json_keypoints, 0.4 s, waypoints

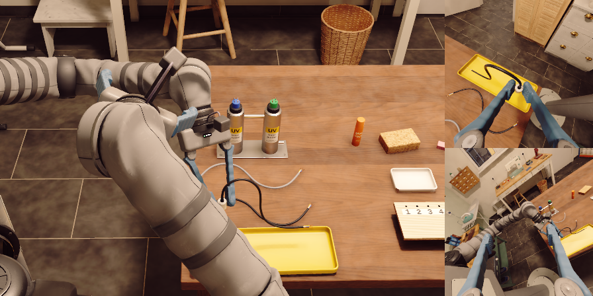R 345 -61 492, 42 76 -50, 70 -62 -36, 124. L 491 -36 144, -8 -68 -73, -99 12 0, 16. Camera 108 -701 1059, 35 62 -70, 87 -49 1
{"right": {"points": [295.2, -152.0, 551.2, 294.5, -16.2, 517.4, 395.6, -104.9, 465.9]}, "left": {"points": [500.8, 45.7, 231.9, 472.5, -33.7, 144.6, 508.7, -38.1, 144.4]}}

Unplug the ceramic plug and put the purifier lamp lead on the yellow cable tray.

{"left": {"points": [490.8, 36.5, 181.7, 476.6, -32.3, 83.8, 496.5, -34.5, 84.6]}}
